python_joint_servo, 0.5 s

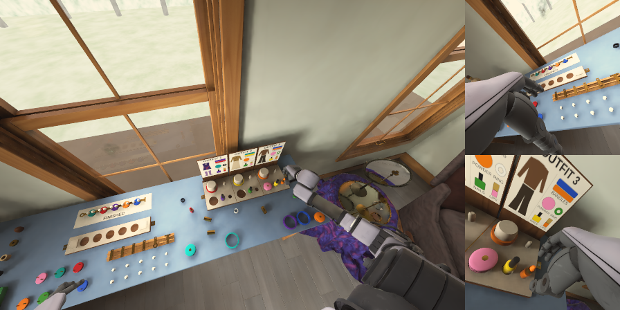R joints -22 41 96 8 -45 54, 374 -550 101, 2 -2 -100, 84 -55 2, 47, tips 15 17 125, 23 79 125, 5 78 125, -11 40 65, -27 37 59. L joints -13 43 124 28 -68 24, 430 400 239, 0 0 -100, -100 0 0, 96, tips 15 12 123, 26 -105 124, 5 -106 125, -16 -106 122, -40 -102 103. Torso joints 584. Base. Camera 219 -43 908, 48 -35 -81, -59 -81 0
right.servo_j([-0.379, 0.723, 1.673, 0.141, -0.792, 0.949])
right.gripper.move(0.047)
right.move_thumb(0.015, 0.017, 0.125)
right.move_index(0.023, 0.079, 0.125)
right.move_middle(0.005, 0.078, 0.125)
right.move_ring(-0.011, 0.040, 0.065)
right.move_little(-0.027, 0.037, 0.059)
left.servo_j([-0.220, 0.748, 2.158, 0.496, -1.191, 0.418])
left.gripper.move(0.096)
left.move_thumb(0.015, 0.012, 0.123)
left.move_index(0.026, -0.105, 0.124)
left.move_middle(0.005, -0.106, 0.125)
left.move_ring(-0.016, -0.106, 0.122)
left.move_little(-0.040, -0.102, 0.103)
torso.move(0.584)
base.move(0.000, 0.000, 0.000)

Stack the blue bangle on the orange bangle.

right.servo_j([-0.614, 0.645, 1.802, -0.160, -0.919, 1.424])
right.gripper.move(0.083)
right.move_thumb(0.015, -0.001, 0.125)
right.move_index(0.025, 0.096, 0.126)
right.move_middle(0.005, 0.097, 0.125)
right.move_ring(-0.012, 0.040, 0.066)
right.move_little(-0.027, 0.038, 0.059)
left.servo_j([-0.220, 0.749, 2.158, 0.495, -1.191, 0.418])
